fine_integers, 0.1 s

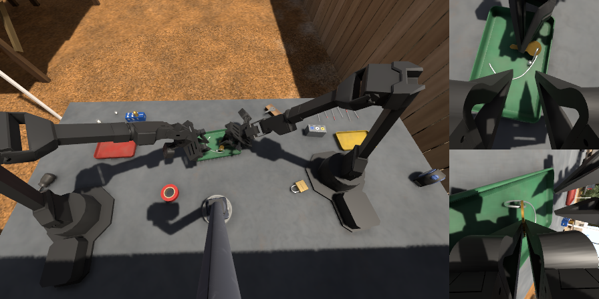R 261 -53 887, 14 77 -62, 9 61 79, 1. L 243 6 914, 12 -55 -83, -98 -18 -2, 30. Camera -96 -10 1509, 46 -7 -88, -16 -99 0
26121,-5338,88695,2234,27446,13298,114,24310,557,91361,20686,-17435,6518,3000

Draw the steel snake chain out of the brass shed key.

26027,-5654,88426,2224,27506,13202,0,24098,277,90967,20691,-17433,6481,2000
